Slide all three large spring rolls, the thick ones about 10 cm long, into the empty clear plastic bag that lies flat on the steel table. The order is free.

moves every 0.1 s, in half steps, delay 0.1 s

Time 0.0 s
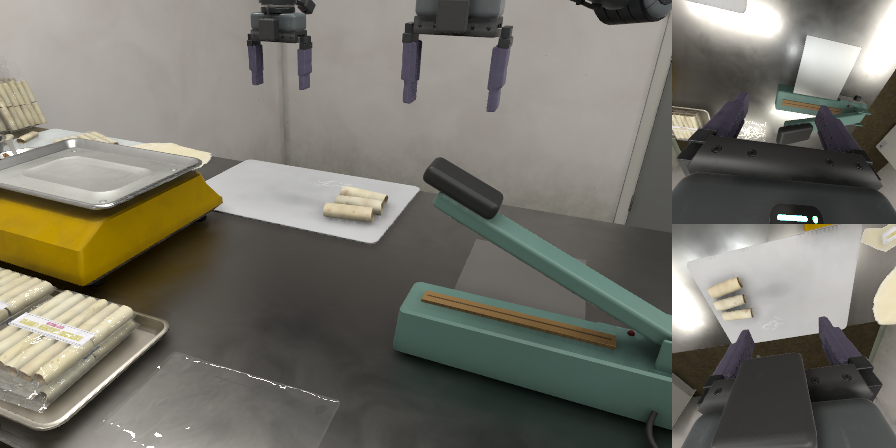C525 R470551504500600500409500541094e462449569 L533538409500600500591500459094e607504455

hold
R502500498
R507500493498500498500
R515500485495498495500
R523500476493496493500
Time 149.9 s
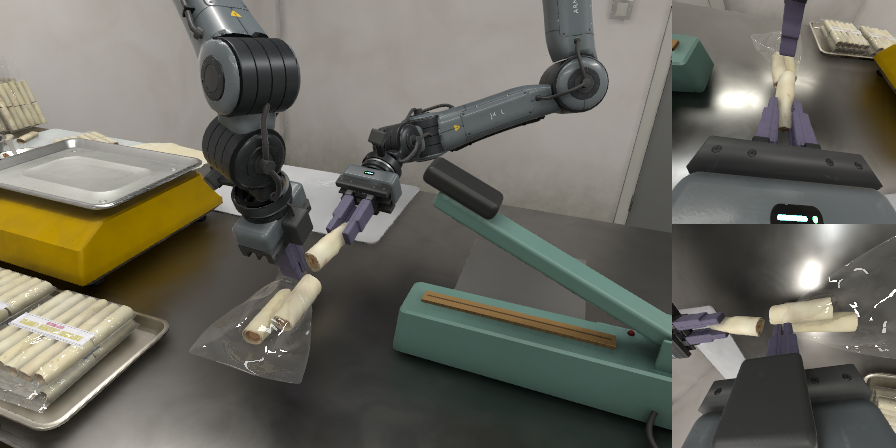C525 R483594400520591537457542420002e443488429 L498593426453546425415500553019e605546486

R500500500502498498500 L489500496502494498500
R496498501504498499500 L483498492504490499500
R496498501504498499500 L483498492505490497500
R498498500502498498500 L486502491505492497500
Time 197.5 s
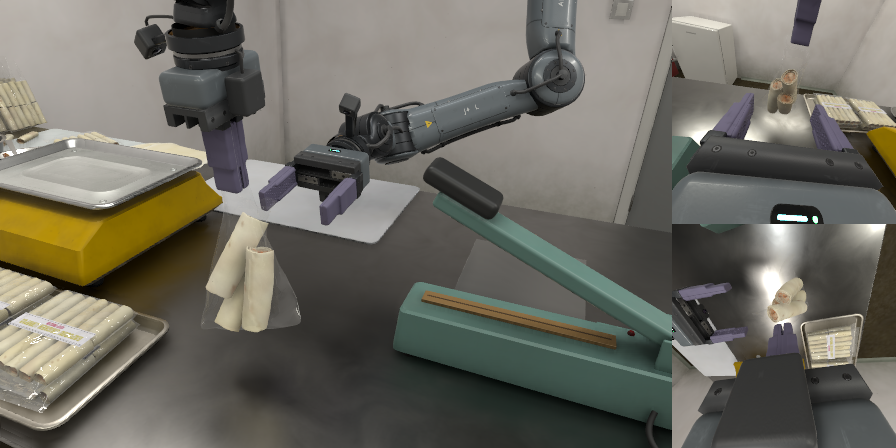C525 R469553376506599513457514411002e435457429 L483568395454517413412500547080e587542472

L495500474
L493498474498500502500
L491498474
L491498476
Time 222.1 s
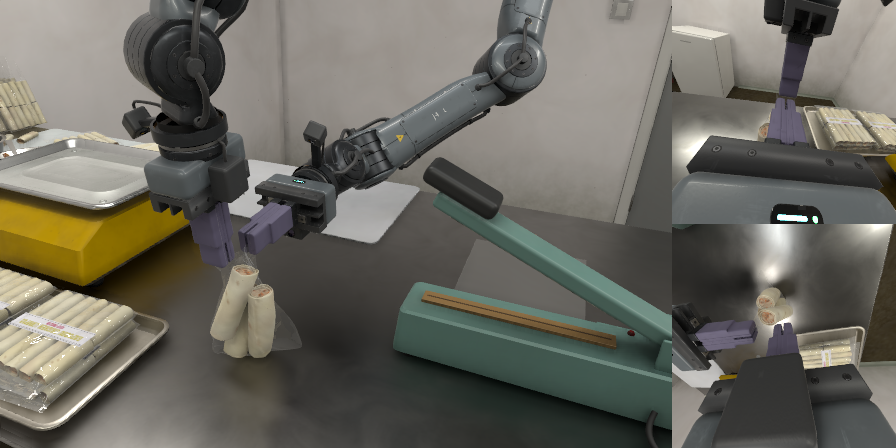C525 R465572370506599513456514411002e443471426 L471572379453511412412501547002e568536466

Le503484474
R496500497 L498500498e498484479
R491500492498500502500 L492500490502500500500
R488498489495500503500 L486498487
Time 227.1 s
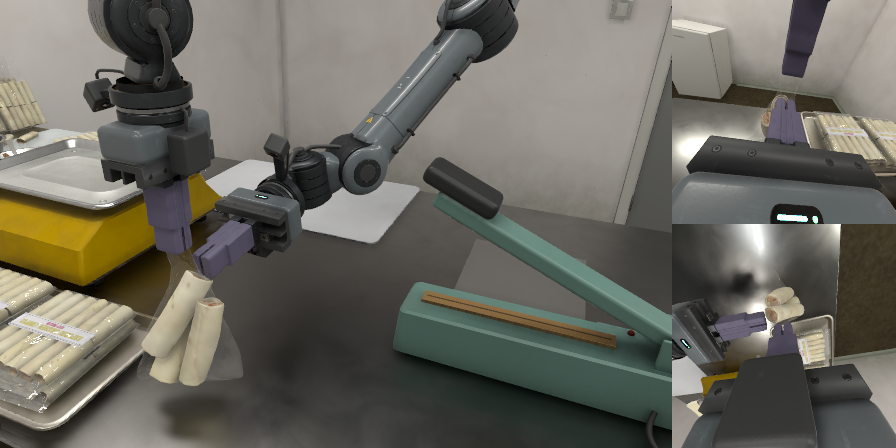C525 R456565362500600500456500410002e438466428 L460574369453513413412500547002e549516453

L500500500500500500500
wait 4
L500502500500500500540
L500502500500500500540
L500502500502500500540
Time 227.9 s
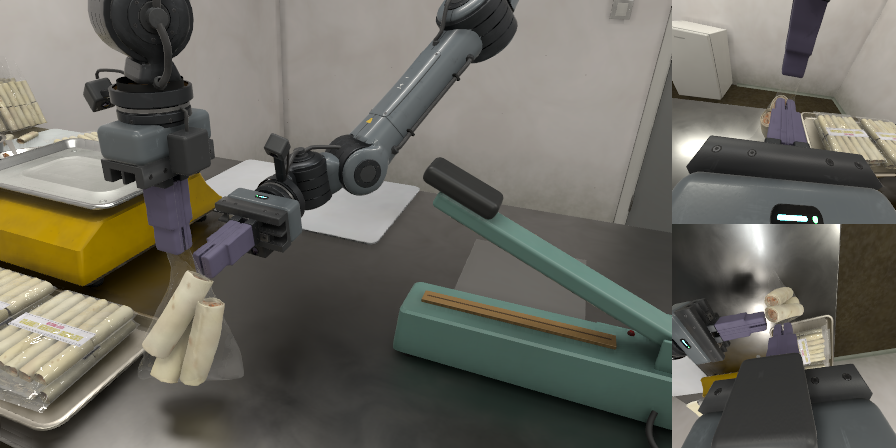C525 R456565362500600500456500410002e438466428 L460574368453513412412500547002e549516453

L500500500502500500540
L500498500500500500535
hold
hold
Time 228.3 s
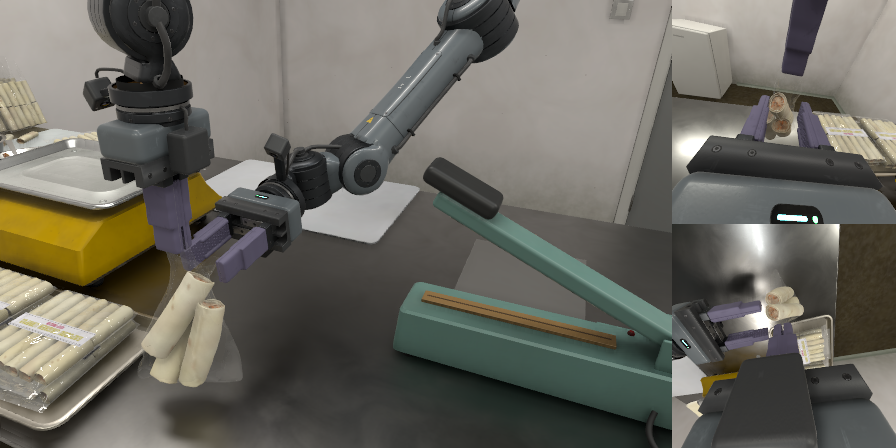C525 R456564362500600500456500410002e438466428 L460574369453513413412500547042e549516453

hold
hold
hold
L502500500500500498500
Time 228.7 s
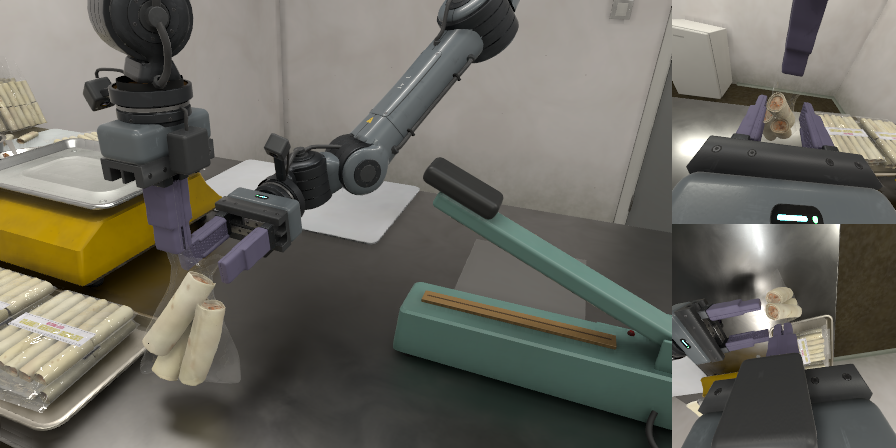C525 R456564362500600500456500410002e438466428 L460574369453513413412500547047e549516453

L504502503
L508502510e518504491
L512500519502500500500e531508488
L521498525e544510484
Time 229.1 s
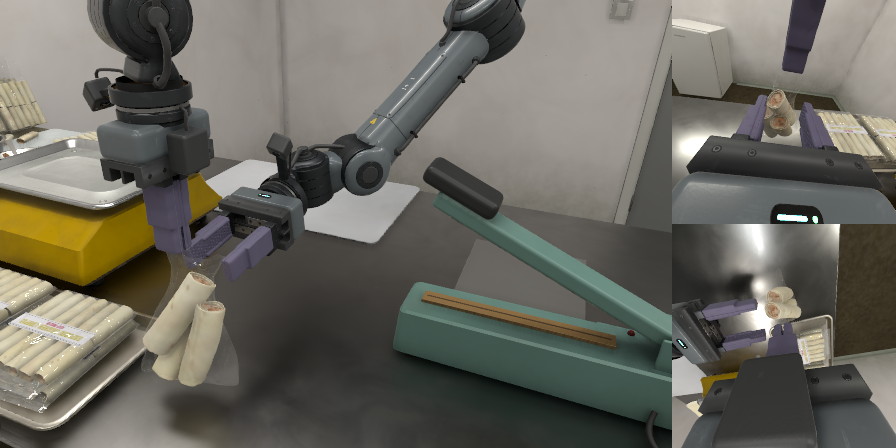C525 R456564362500600500456500410002e438466428 L462574371453514413412500547047e551517451

R500496500 L528498534500500498500e550510484
R502492500500498502500 L534496542500500498500e556512485
R502486500498496502500 L538494544502500500500e558508483
R504478501496492501500 L543492548502500500500
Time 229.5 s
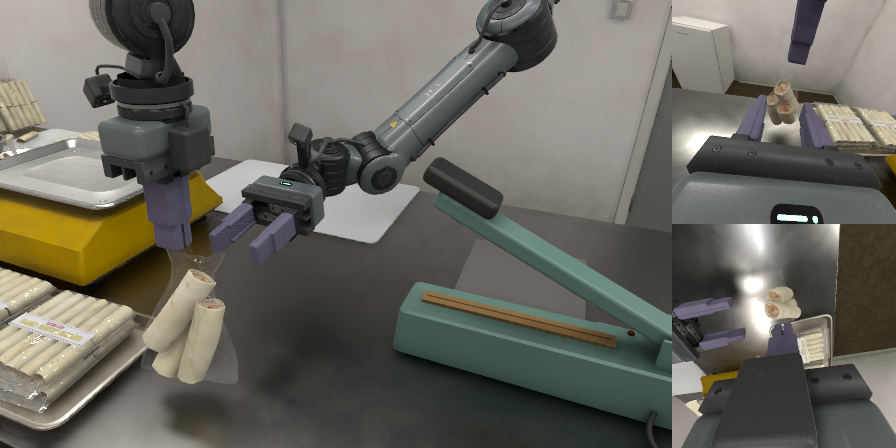C525 R456563362499600500457500410002e438465428 L468573379454516413412500547047e563519448

R506470501496490501500 L549490551502500498500
R508466500496486501500 L553488552505500497500
R510466500496484501500 L559486553505500497500e562498488
R511468498494482501500 L562486556505500497500e569512502
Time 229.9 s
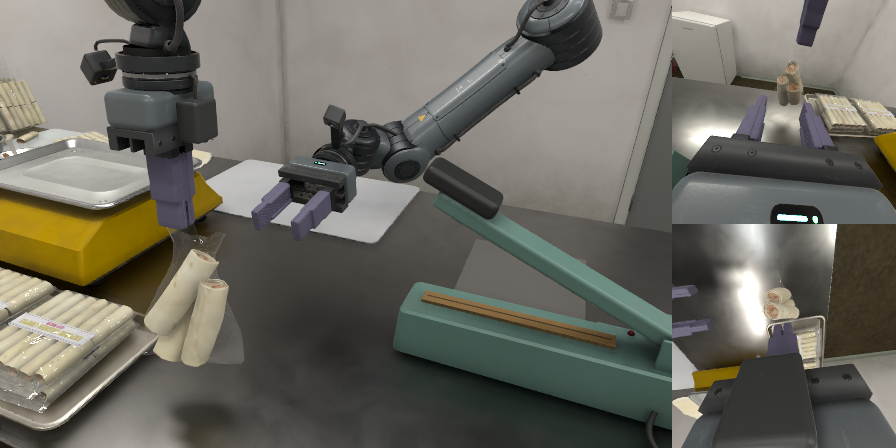C525 R458557362499600496466496406002e435461429 L480571390454520413412500547047e576517442

R513472497494480501500 L564484558507500497500e571510504
R516480493494478501500 L564484558509502496500e567502501
R518486489494476501500 L564486556509502494500e569506510
R520494490494476501500 L562488556512502492500e567504512
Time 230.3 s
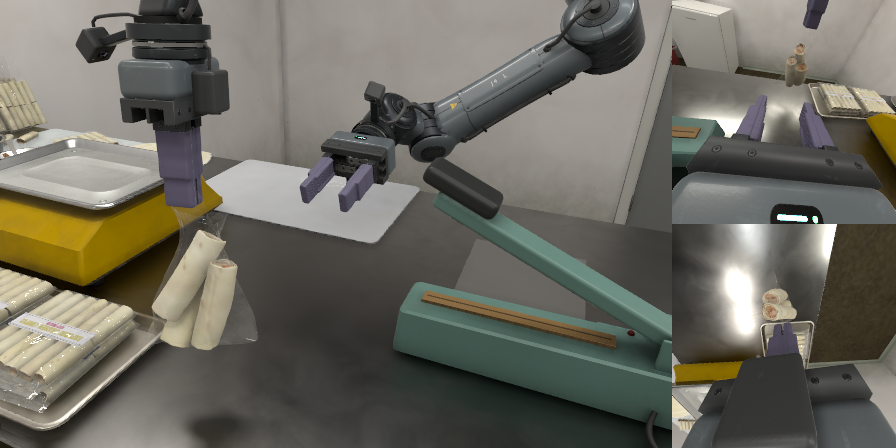C525 R461552361499600491481491402002e433456430 L495567403454527415412500548047e592518442

R521496488492474500500 L564492558514504493500e573502515
R519496486492474498500 L564492556516504491500e575502521
R521498486494474499500 L564492558516504491500
R521498488494474501500 L563492560516504491500e571496525
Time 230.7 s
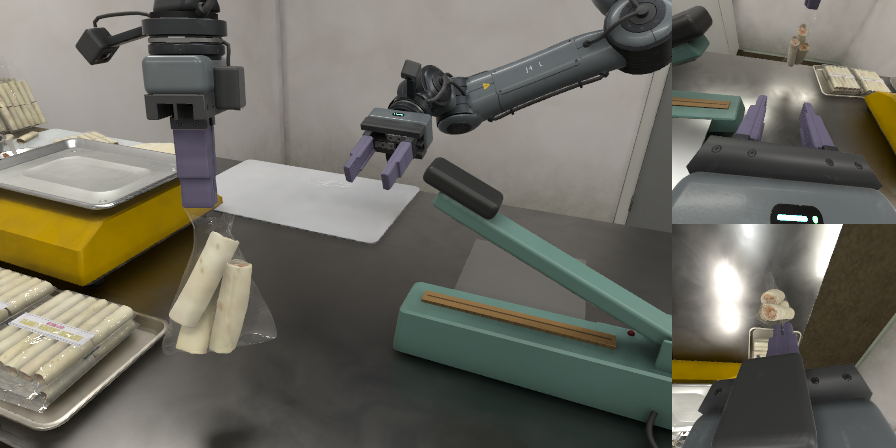C525 R465551359501599486501486401002e433455430 L509564416454540421414500550047e608519445

R521498486492474498500 L565492560516506491500e574500536
R521498488492474498500 L550494547512504492500
R519498488492474498500 L520498520
R519496486492474498500 L502500502502500500500
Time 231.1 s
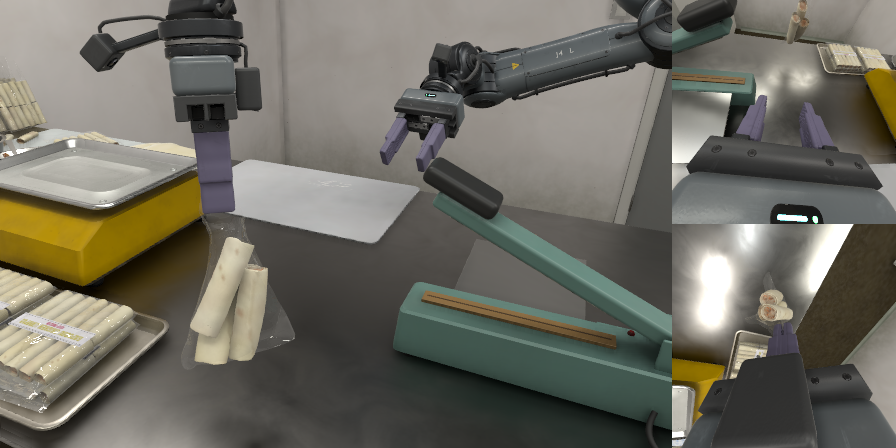C525 R470551356505598481521481404002e434455430 L521563427454550427415500553047e623518451

R519498486494474499500
R523500486494474499500 L500500498
R523500486493474496500
R522500484493474496500
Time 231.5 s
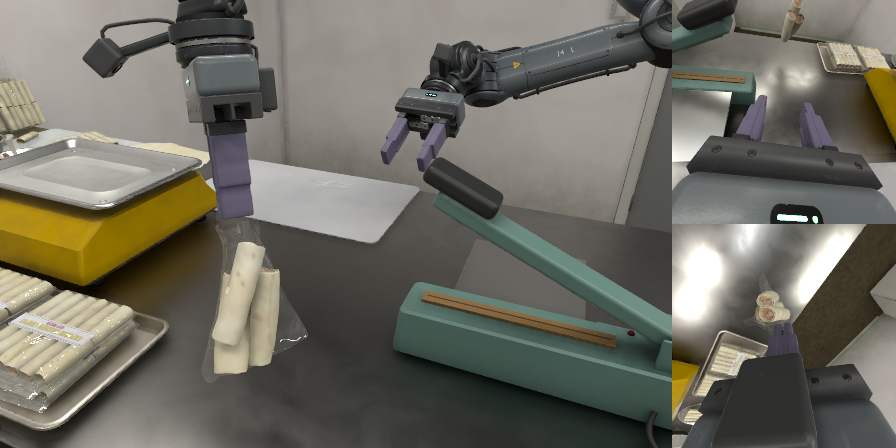C525 R475551353510597478539476411002e436455429 L521563427454550427415500553047e623518451

R522500482495474495500
R526500483495472495500
R524500482493474494500
R524502484493474494500
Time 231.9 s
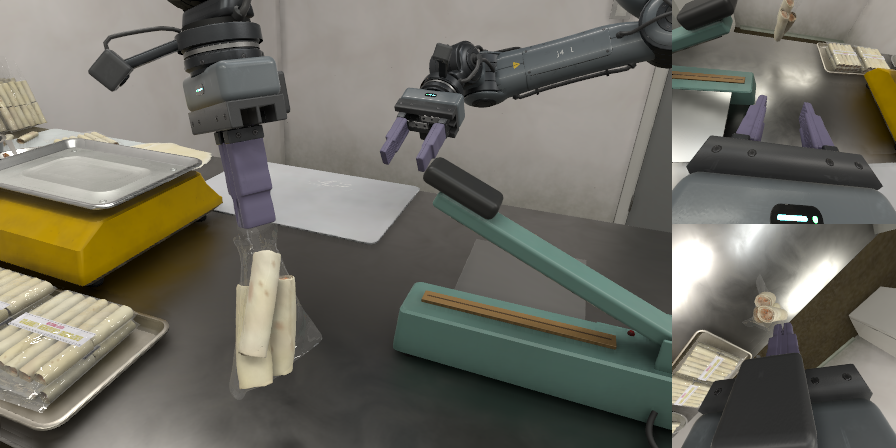C525 R480551349518596477556471423002e438456428 L521563427454550427415500553047e623518451

R524502484495474493500
R524502482495474493500
R522502482495474495500
R524500484493474494500
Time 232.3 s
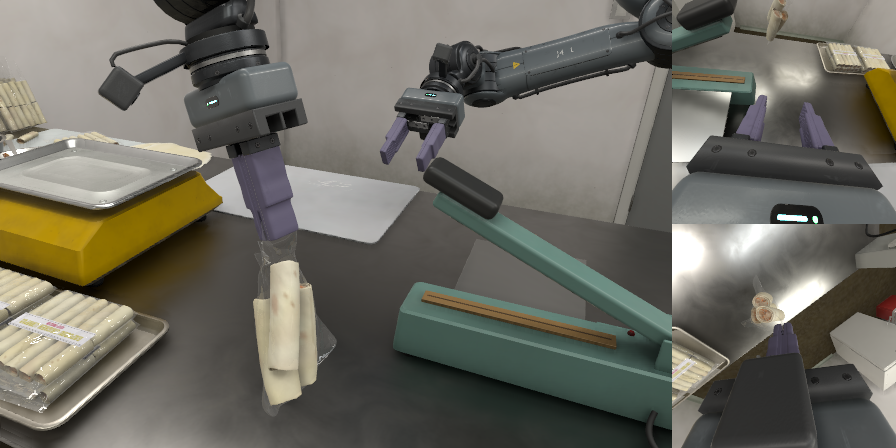C525 R485552345527594478569465436002e441458427 L521563427454550427415500553047e623518451

R524500484493474493500
R522502484495474495500
R524502484495476495500
R524500484493474493500
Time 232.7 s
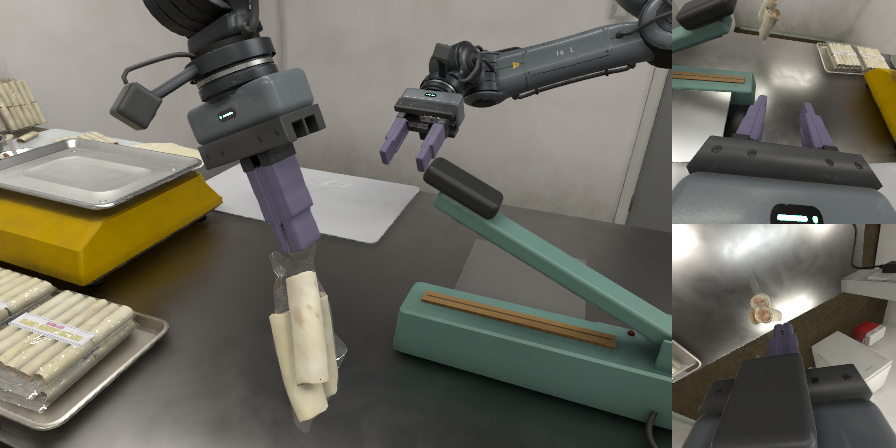C525 R491553342535591481578460453002e446461426 L521563427454550427415500553047e623518451

R522502484495474493500
R519502488497480495500
hold
hold
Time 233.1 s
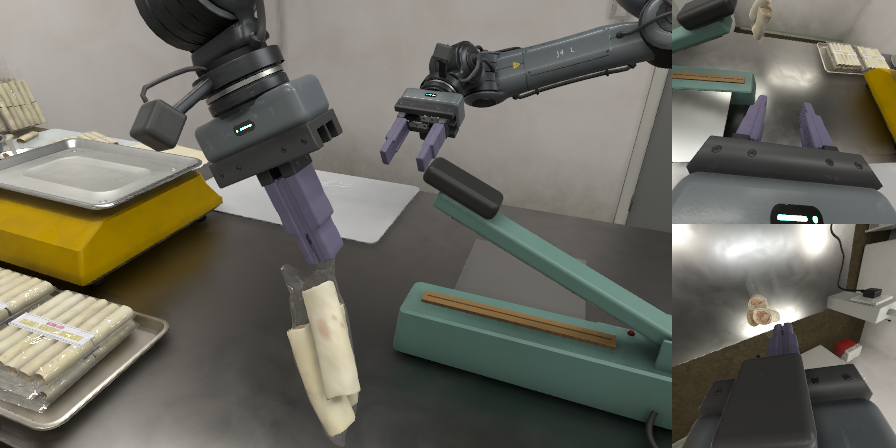C525 R495553339542589484583455468002e453465424 L521563427454550427415500553047e623518451

R498498500498500500500
hold
hold
hold
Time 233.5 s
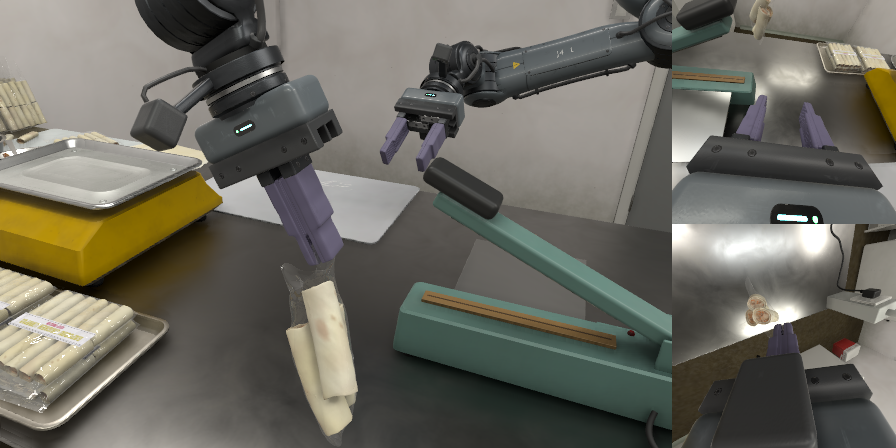C525 R495553339542589483583455468002e452465424 L521563427454550427415500553047e623518451

R494514501
R489528502502500502500
R489534504
R491532504
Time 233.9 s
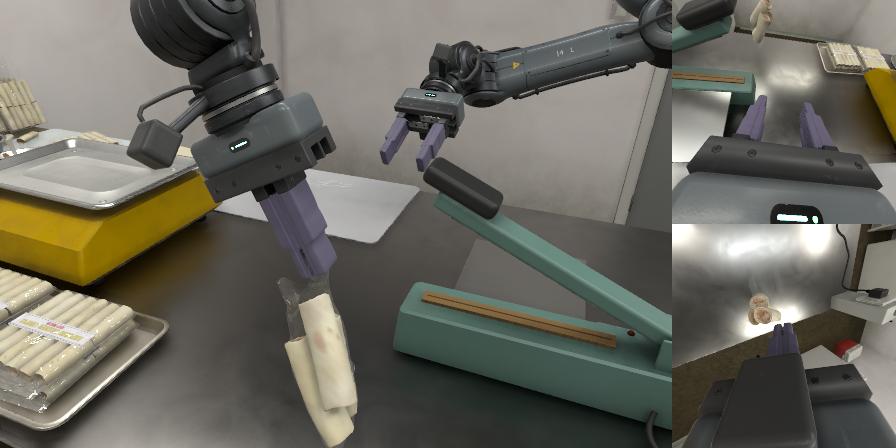C525 R494557339541590484584456468002e453467424 L521563427454550427415500553047e623518451

R487530505500500502500
R480528506e498526502
R476526507501500504500e498522502
R471526510503500507500e494510501
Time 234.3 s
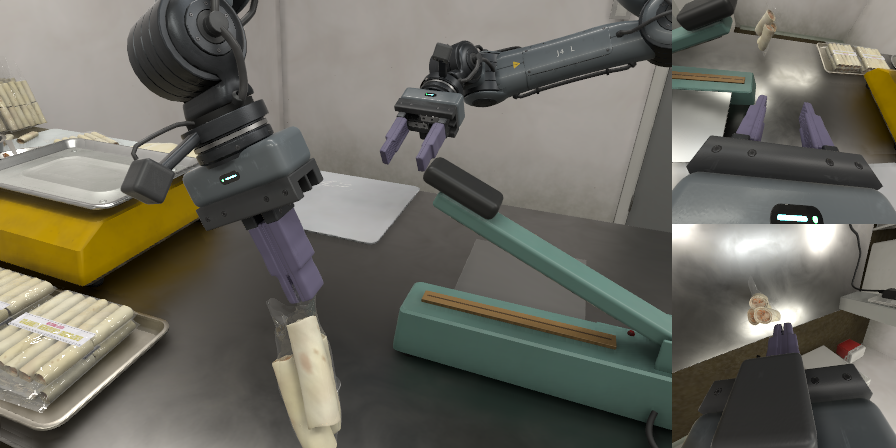C525 R490564341540590484584457467002e453472425 L521563427454550427415500553047e623517451

R465520513503500507500
R458516514502500509500
R456516516504500509500
R458518516504500509500
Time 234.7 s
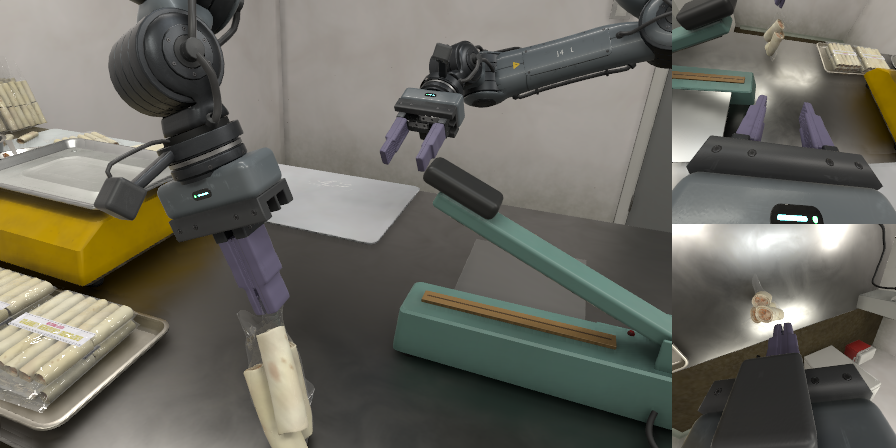C525 R482569344534593486587463466002e450474425 L521563427454550427415500553047e623518451

R458522516504500509500
R458524516504500509500e493512505
R460526516502500509500e489518504
R460526516502500509500e491520504
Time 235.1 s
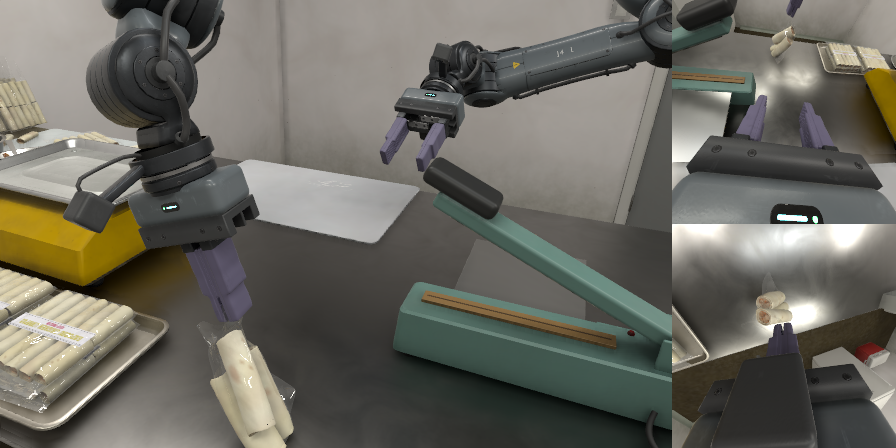C525 R473574347528595489589470465002e447475426 L521563427454550427415500553047e623518451

R460528514502498509500e495516503
R465526513503500507500
R467526514503500507500
R467526512503500507500e501520504
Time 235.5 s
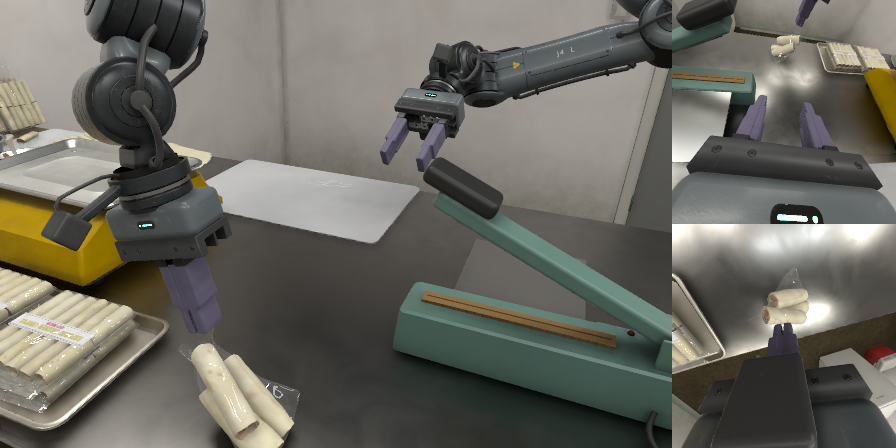C525 R464580351523597491590475465002e446478427 L521563427454550427415500553047e623518451

R471526510e499524504
R473526511502500502500
R474524509
R478522508500500502500
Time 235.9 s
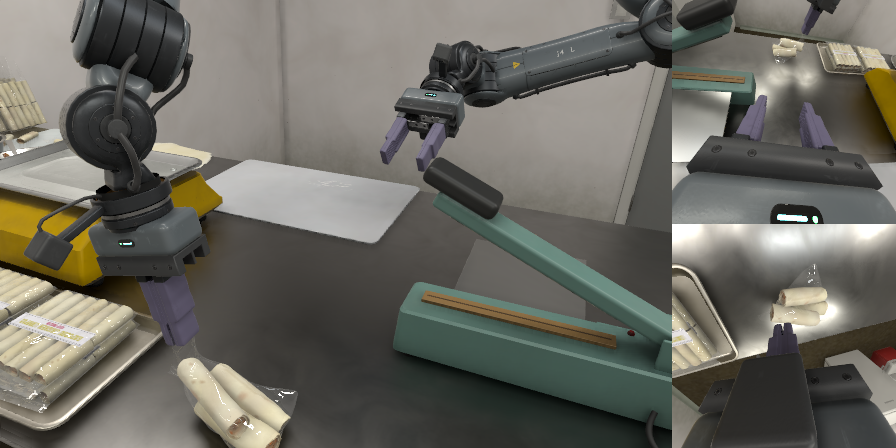C525 R458586353520598493591478465002e445483428 L521563427454550427415500553047e623518451

R480520506
R480522506
R482522507
R486520507500500498500
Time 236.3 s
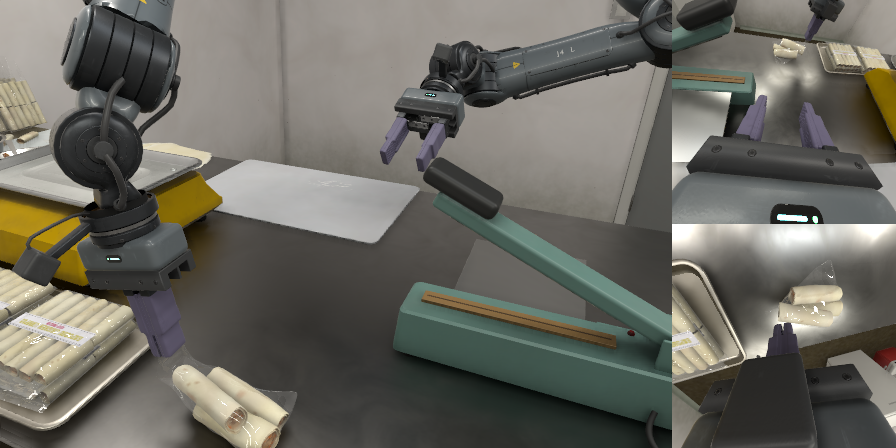C525 R453591355520598492591479465002e444486429 L521563427454550427415500553047e623518451

R491510504
R496504501
hold
hold
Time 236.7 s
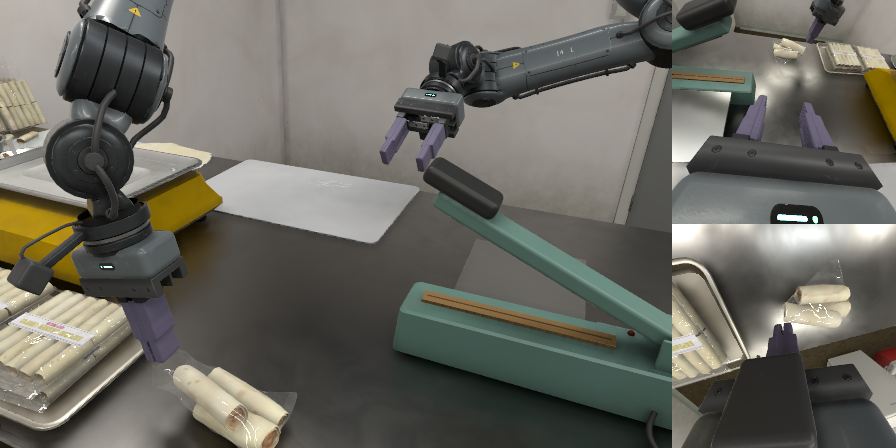C525 R452593355521598492591478465002e444488429 L521563427454550427415500553047e623518451

hold
R493504503
R489508504498500500500
R487510505
R487510503500500498500
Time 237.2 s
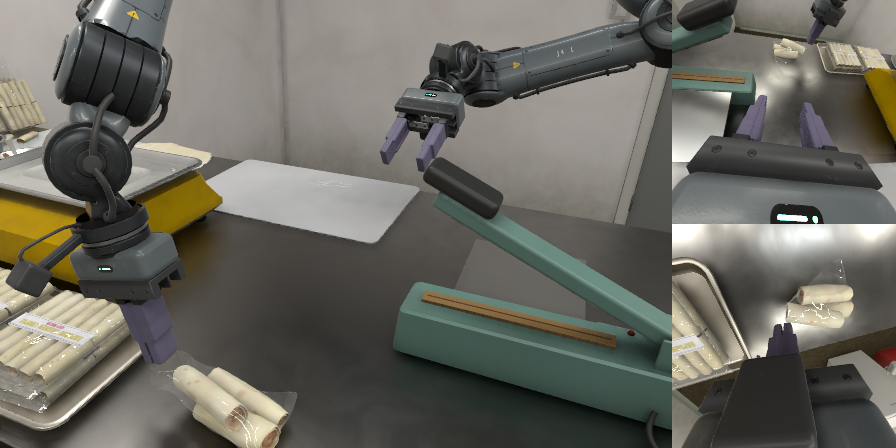C525 R450594356521597492591478465002e443489430 L521563427454550427415500553047e623518451

R489510504
R489510504
R493506505498500500500
R498502502
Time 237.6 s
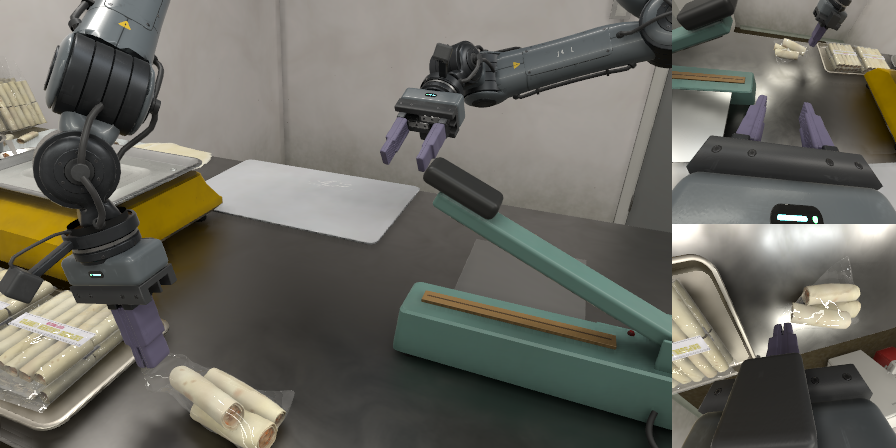C525 R448596357522597492591477465002e442491430 L521563427454550427415500553047e623518451

hold
hold
R500500500500500500514
hold
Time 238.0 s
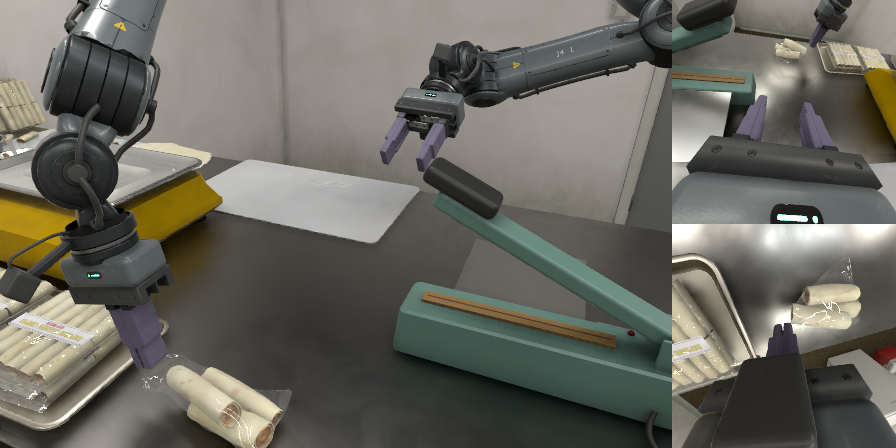C525 R448597357522597491590476465002e441490431 L521563427454550427415500553047e623518451

hold
hold
hold
hold
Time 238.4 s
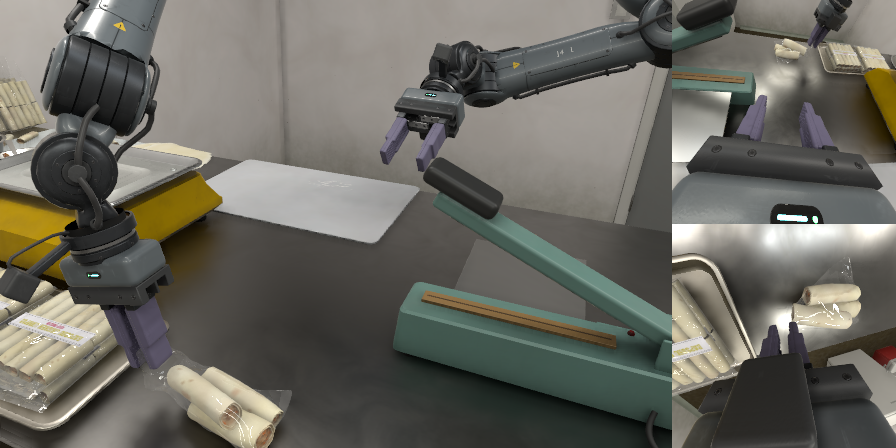C525 R447597357522597491590476465016e441490431 L521563427454550427415500553047e623518451

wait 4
R500496502
R496490501
R491482502
R491474504
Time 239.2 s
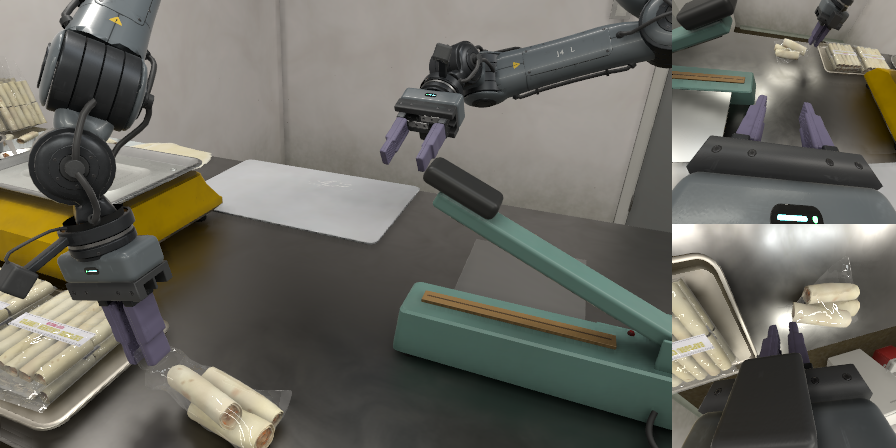C525 R447595357522597491590476465016e440489431 L521563427454550427415500553047e623518451

R489470504
R487466505
R487460505500502498500
R482452507500506498500
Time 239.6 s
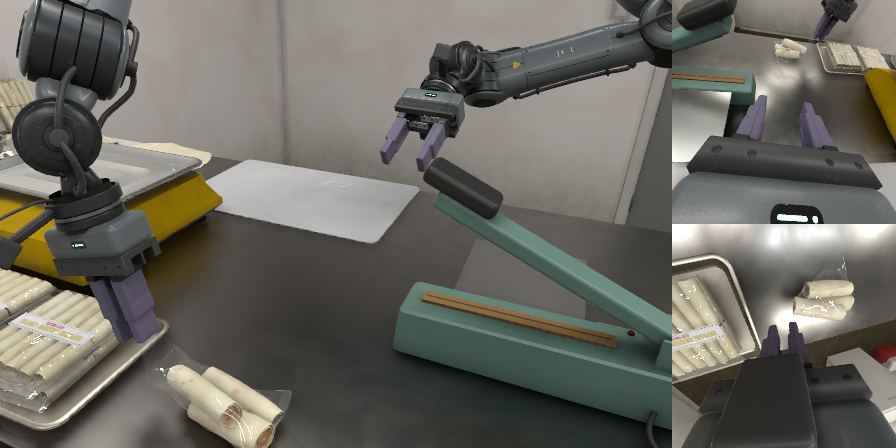C525 R444588358522597491590476465016e433483432 L521563427454550427415500553047e623518451

R480444508500508498500
R480440508499510496500
R480444506499510496500
R489466504
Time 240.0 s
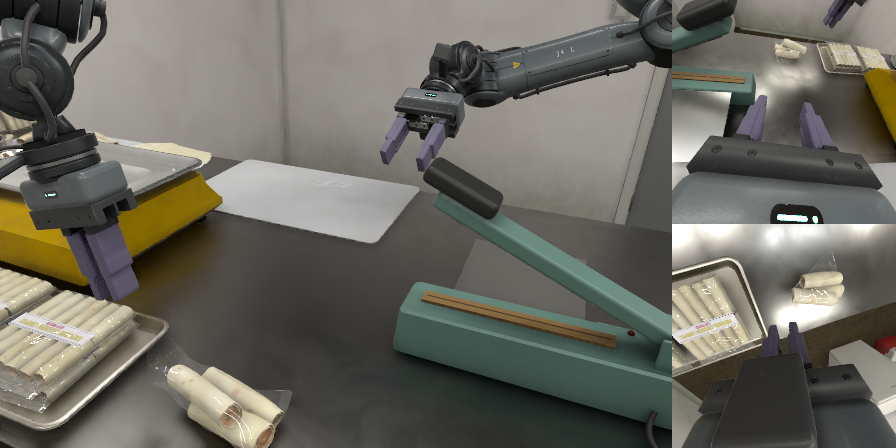C525 R440575360524596488587474459016e423474435 L521563427454550427415500553047e623518451

hold
hold
hold
R498500502
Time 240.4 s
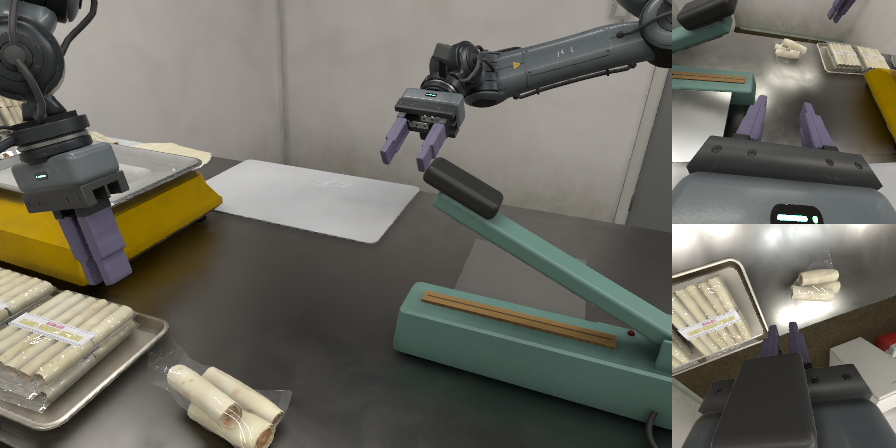C525 R439573360524596488586473458016e420471437 L521563427454550427415500553047e623518451

hold
R500490510500504500540
R500470531500512500540
R497458544500518500540
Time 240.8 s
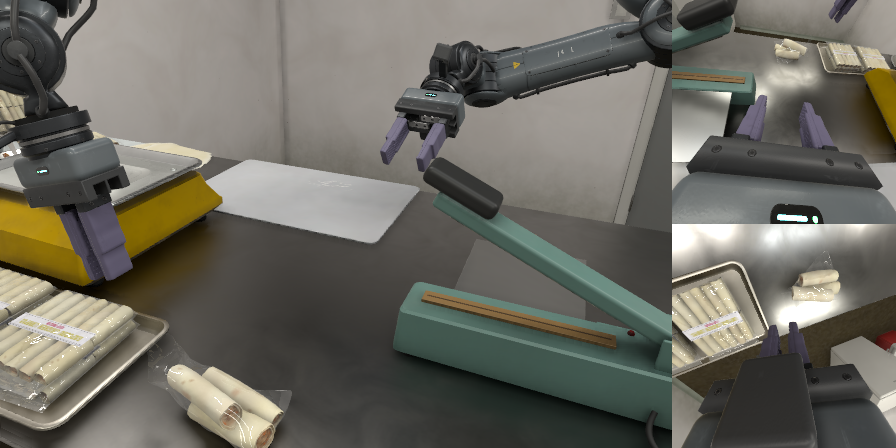C525 R439571362524596488585473455016e418471438 L521563427454550427415500553047e623518451

R496454548500520500540
R500454549500520498540
R500456549500520498540e451474549
R499466536500514500533
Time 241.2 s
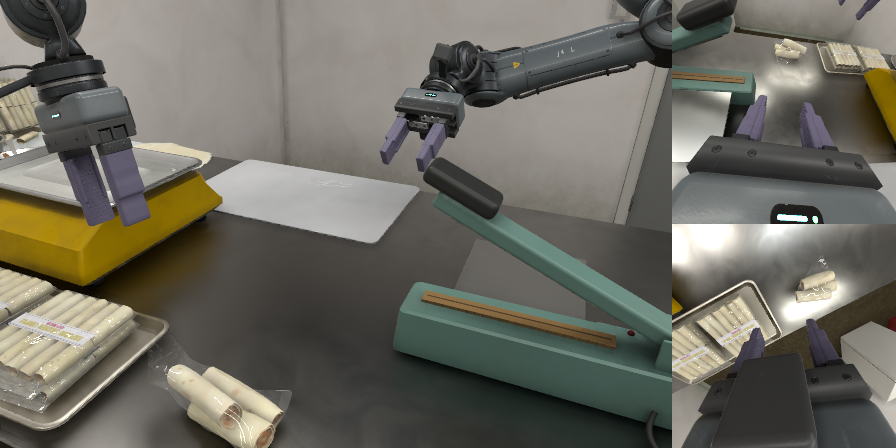C525 R439561373522596483577473443069e405465449 L521563427454550427415500553047e623518451

R501484516
R502498502
R500502500
hold
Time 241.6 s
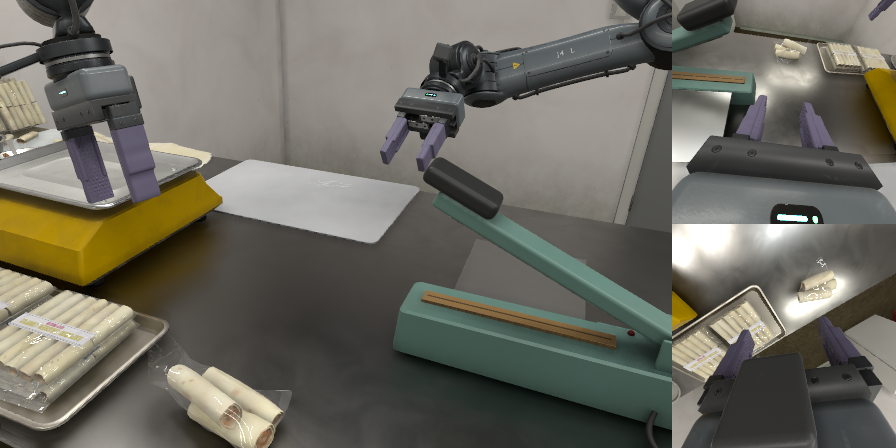C525 R439557376521596482575473440094e400462454 L521563427454550427415500553047e623518451

hold
hold
hold
hold
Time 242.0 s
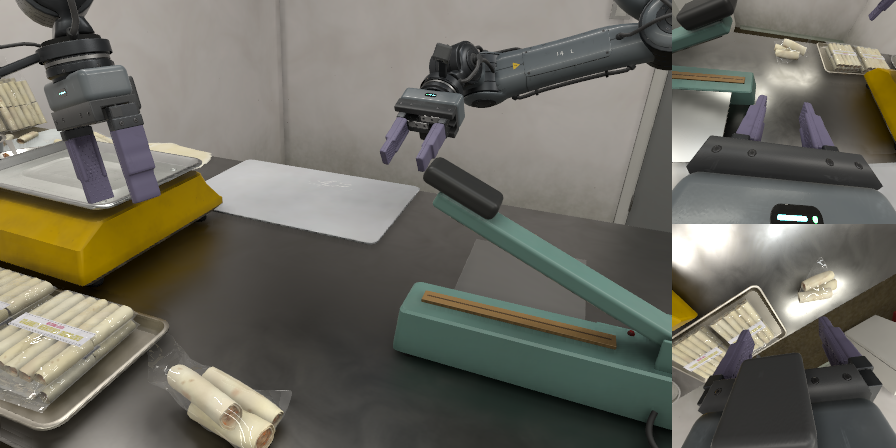C525 R439558377521596483575473440094e401462454 L521563427454550427415500553047e623518451

hold
hold
hold
hold
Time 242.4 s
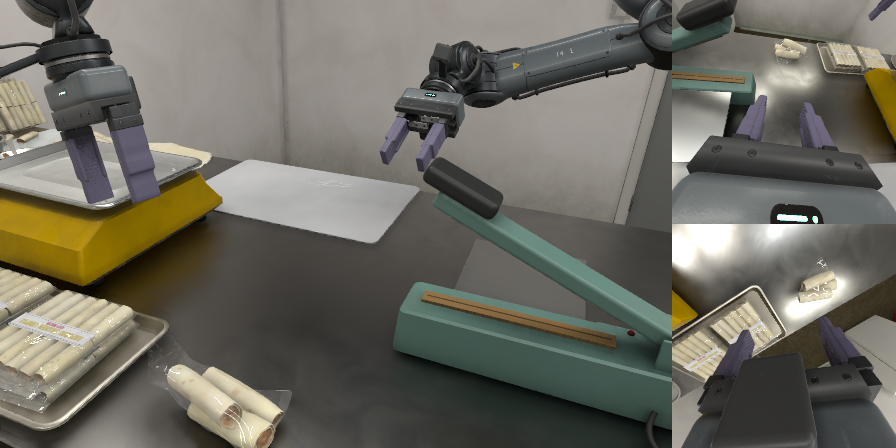C525 R439558377521596483575473440094e401462454 L521563427454550427415500553047e623518451

done
